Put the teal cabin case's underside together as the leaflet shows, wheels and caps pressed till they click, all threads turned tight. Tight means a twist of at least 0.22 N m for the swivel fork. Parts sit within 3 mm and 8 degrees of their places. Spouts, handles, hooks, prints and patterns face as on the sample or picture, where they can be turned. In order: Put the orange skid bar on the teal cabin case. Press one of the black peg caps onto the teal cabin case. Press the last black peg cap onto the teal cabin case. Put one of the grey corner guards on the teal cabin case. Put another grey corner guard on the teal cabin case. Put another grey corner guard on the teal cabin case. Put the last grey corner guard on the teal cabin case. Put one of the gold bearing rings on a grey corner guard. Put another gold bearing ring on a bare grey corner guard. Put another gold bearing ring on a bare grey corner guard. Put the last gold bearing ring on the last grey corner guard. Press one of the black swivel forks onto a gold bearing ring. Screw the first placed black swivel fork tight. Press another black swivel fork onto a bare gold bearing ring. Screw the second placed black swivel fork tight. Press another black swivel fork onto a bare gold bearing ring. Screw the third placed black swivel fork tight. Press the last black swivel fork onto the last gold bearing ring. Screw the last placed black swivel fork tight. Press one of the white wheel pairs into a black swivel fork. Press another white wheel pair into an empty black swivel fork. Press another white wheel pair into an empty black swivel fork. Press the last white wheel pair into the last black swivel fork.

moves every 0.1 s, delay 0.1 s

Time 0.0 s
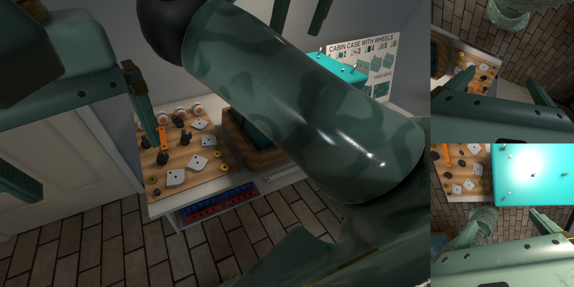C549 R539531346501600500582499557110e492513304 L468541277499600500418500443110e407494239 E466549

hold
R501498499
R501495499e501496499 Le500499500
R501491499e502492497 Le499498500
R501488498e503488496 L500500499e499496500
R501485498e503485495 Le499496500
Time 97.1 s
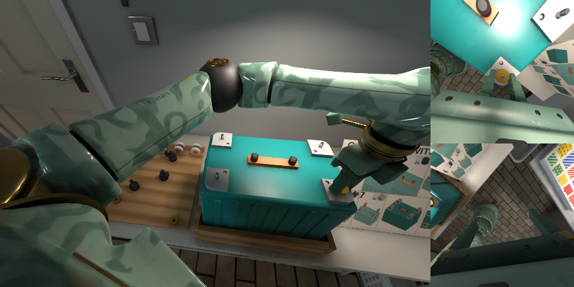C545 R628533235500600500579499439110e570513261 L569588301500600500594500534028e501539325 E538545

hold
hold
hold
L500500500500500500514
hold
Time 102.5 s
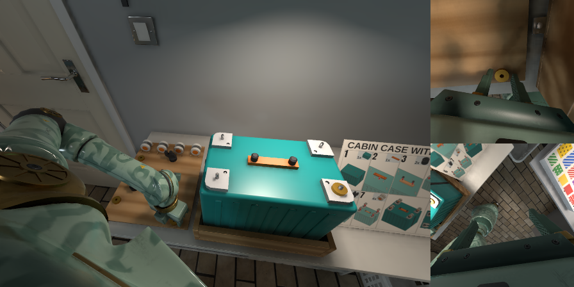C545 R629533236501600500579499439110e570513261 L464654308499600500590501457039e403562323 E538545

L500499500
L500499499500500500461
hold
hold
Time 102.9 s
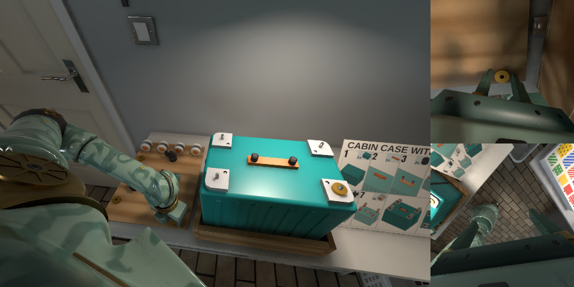C545 R629533236501600500579499439110e570513261 L464654308499600500590501457027e403562323 E538545

hold
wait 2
L499493500
L500484501
L500471504
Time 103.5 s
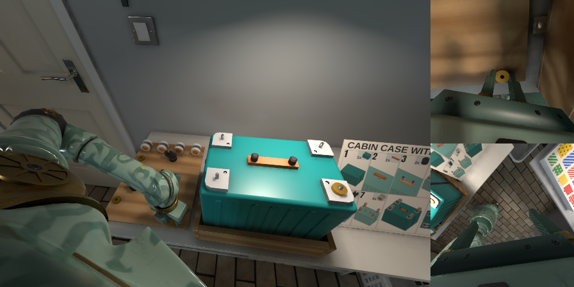C545 R629533236501600499579499439110e570513261 L463652308499600500590501457027e403561323 E538545

L501460508
L502454515
L503451520500500500500
L505452522
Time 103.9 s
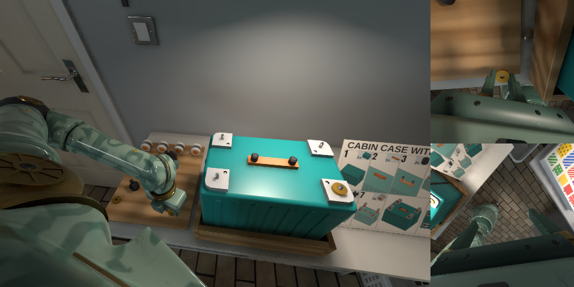C545 R629533236501600500579499439110e570513261 L464638312499600500590501457027e399553322 E538545

L507451522
L509451520
L510449516
L513448510
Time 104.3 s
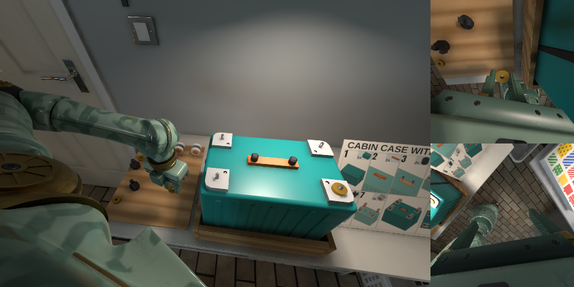C545 R629533236501600499579499439110e570513261 L467615322499600500590501457027e397545322 E538545

L516448505
L520451498e521497518
L524453492
L529456486
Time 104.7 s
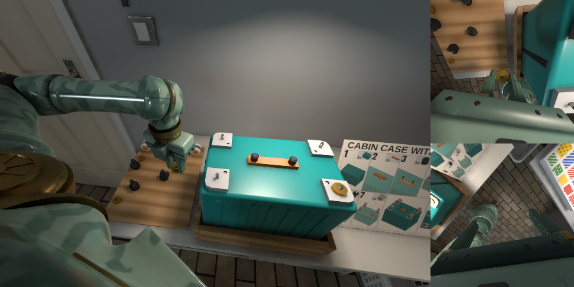C545 R628533235501600499579499439110e570513260 L475594323499600501591501458027e405543328 E538545

L533461481
L537466478
L539471478
L537477480
